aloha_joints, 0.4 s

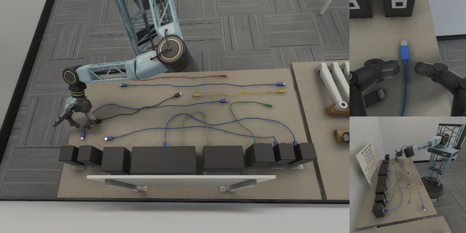R joints 13 102 -74 110 150 75 -6, 417 -673 40, 46 -49 -74, -66 -74 9, 20, tips 0 -23 158, 30 122 159, 0 21 160, -30 125 157. Torso joints 570. Base. Camera 992 -383 976, -36 14 -92, 53 85 -7
[0.226, 1.783, -1.290, 1.918, 2.619, 1.307, -0.111, 0.13, 0.000, -0.023, 0.158, 0.030, 0.122, 0.159, 0.000, 0.021, 0.160, -0.030, 0.125, 0.157, 0.570, 0.000, 0.000, 0.000]

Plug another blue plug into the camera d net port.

[0.243, 1.820, -1.275, 1.856, 2.656, 1.284, -0.127, 0.13, 0.000, -0.023, 0.158, 0.030, 0.126, 0.155, 0.000, 0.021, 0.160, -0.030, 0.125, 0.157, 0.569, 0.000, 0.000, 0.000]
